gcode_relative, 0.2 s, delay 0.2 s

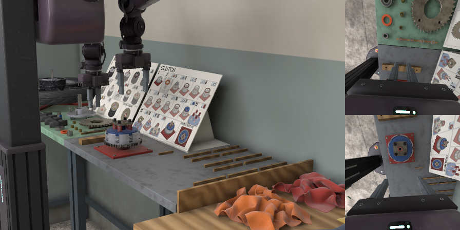R 287 18 233, 0 0 -100, 100 -1 0, 80. L 285 337 132, -1 0 -100, 100 0 -1, 20. Base. Camera -521 -1466 508, 53 82 -21, 84 -54 0

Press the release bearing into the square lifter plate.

T1 G91 G1 X0.1 Y-7.5 Z6.7
T2 G91 G1 X-0.4 Y0.0 Z0.1
